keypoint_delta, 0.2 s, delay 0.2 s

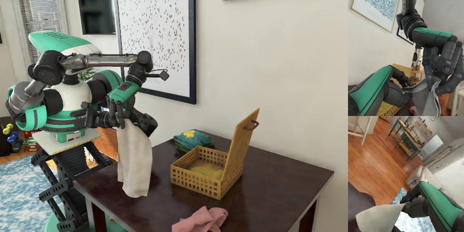R -178 298 825, -15 99 -2, -58 -10 -81, 0, tips 13 38 126, 24 49 125, 5 52 126, -10 43 56, -22 42 51. L -127 338 878, 61 38 -69, -75 54 -37, 14, tips 16 -31 124, 24 -60 126, 6 -60 125, -10 -40 66, -21 -39 60. Camera 1352, -1 32 95, 100 3 0

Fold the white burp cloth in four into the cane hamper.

R500500500t504523492i497491497m500489494r500500500l501500500 L497499498511498509489513497t499492500i500509500m500508500r500500499l501500500
